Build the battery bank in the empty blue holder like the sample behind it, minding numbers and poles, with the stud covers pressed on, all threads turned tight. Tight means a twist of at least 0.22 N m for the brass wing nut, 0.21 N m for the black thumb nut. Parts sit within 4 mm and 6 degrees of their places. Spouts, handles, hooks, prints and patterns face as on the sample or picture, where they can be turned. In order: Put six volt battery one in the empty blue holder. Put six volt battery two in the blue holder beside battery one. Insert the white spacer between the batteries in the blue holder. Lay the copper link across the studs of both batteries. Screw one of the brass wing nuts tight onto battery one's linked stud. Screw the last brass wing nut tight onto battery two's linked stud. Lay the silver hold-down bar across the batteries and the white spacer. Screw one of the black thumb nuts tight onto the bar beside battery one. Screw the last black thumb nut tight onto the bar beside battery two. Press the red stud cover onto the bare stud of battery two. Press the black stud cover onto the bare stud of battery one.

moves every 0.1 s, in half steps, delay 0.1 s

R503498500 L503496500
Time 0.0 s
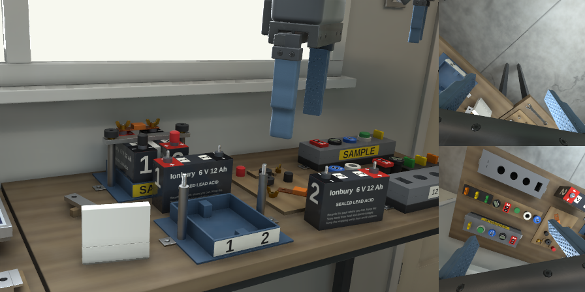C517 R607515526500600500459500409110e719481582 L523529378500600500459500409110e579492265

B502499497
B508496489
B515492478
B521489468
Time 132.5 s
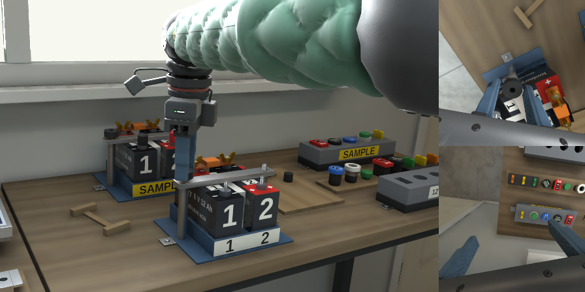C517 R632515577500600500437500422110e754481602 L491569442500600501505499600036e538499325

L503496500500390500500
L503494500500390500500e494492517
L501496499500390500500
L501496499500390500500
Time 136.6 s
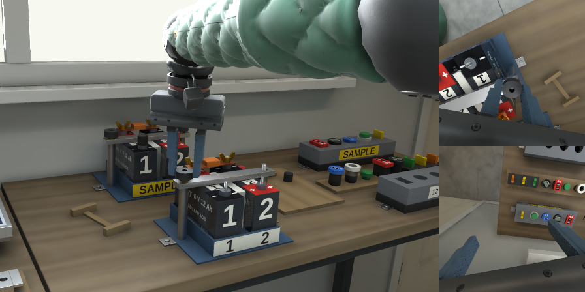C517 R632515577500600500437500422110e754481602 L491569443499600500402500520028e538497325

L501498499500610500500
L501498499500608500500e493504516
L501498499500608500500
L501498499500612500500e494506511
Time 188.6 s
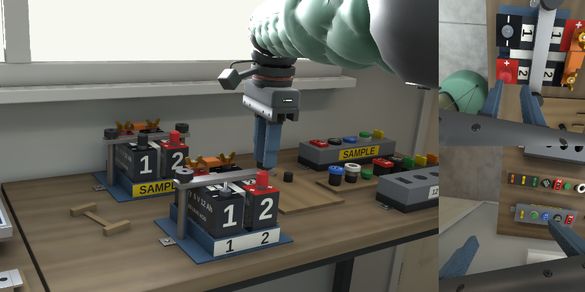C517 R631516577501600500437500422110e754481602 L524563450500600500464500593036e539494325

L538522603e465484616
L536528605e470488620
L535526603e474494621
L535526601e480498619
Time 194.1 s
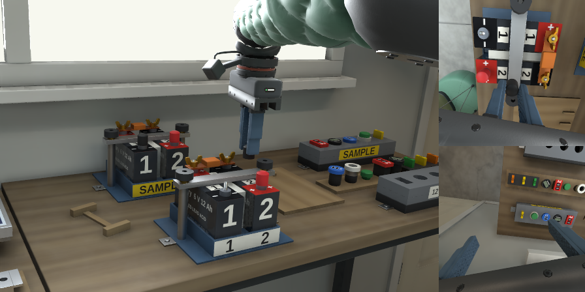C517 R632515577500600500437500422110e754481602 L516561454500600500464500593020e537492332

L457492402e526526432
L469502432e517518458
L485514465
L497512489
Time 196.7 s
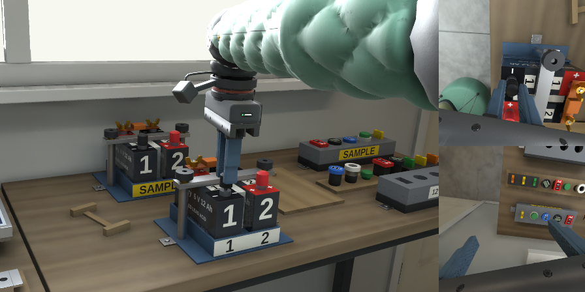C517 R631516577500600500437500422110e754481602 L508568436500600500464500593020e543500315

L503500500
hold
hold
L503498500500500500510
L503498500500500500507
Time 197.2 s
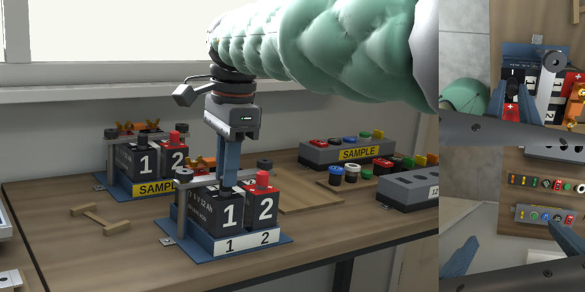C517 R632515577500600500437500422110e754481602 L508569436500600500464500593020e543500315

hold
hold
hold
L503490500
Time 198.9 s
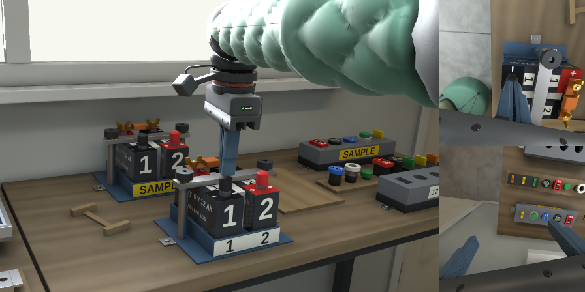C517 R632515577500600500437500422110e754481602 L508565436500600500464500593000e543499315

hold
L503500500
L503504500
L503508500
L503512500e493496516
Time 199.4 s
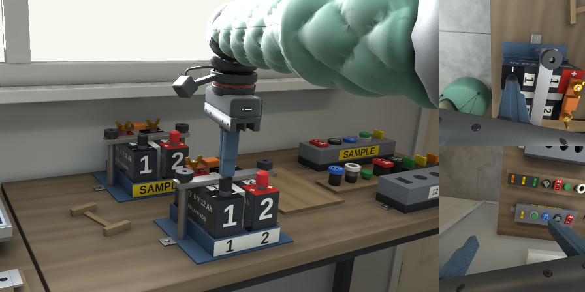C517 R632515577500600500437500422110e754481602 L508566436500600500464500593000e543500315

L503516500
L501522499
L501528499
L501530499
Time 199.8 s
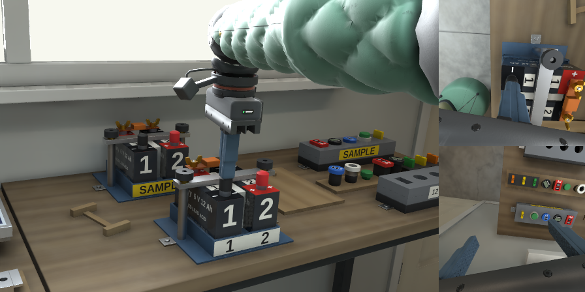C517 R632515577500600500437500422110e754481602 L508567436499600500464500593000e543499315

hold
L501530499
hold
hold
L501512499
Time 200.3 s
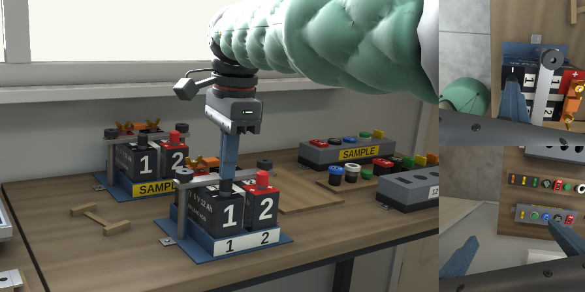C517 R632516577500600500437500422110e753481602 L508567436500600500464500593000e543499315

L499490501
L491448511
L481406524501500501540e490462532
L472392539501500501540e483452554
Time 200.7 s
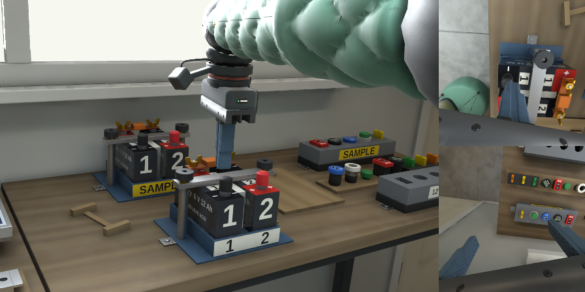C517 R631516577501600500437500422110e753481602 L506560438500600499464501593000e542498316

L460404551501500501540e477454571
L463434548500500500540
L473460532500500500540
L487482513500500500540
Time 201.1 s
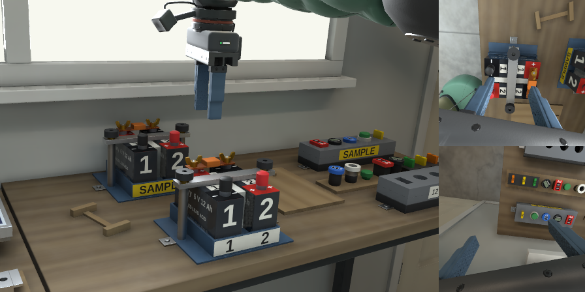C517 R632515577500600500437500422110e754481602 L498543447500600500464500593065e540489326

L499492501501500501535
L503496497
hold
hold
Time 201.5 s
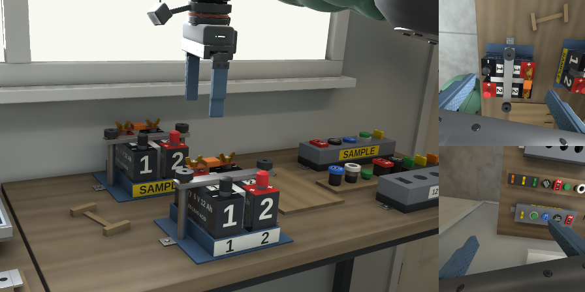C517 R632515576500600500437500422110e754481602 L497542448500600500464500593110e539488328

hold
hold
hold
hold
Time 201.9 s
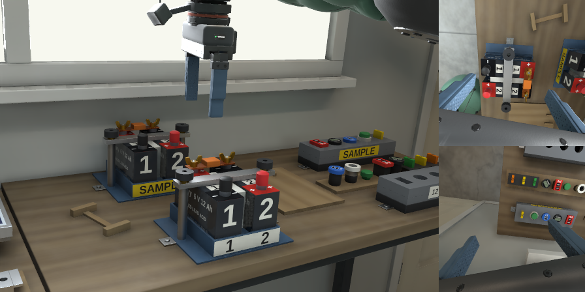C517 R632516577500600500437500422110e754481602 L497542448500600500464500593110e539488328

hold
hold
hold
hold
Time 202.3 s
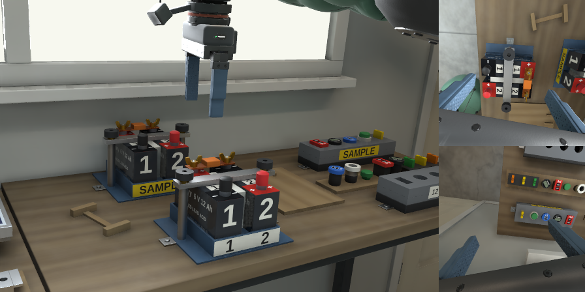C517 R632515577500600500437500422110e754481602 L497542448500600500464500593110e539488328

hold
hold
hold
hold
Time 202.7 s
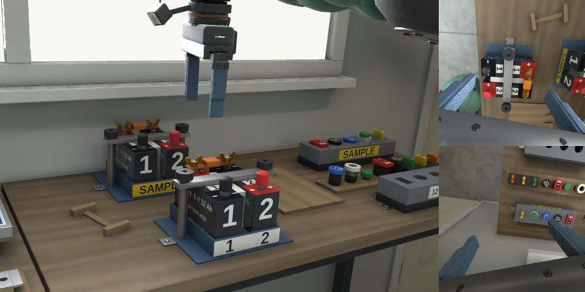C517 R632515577500600500437500422110e754481602 L497542448500600500464500593110e539488328

done
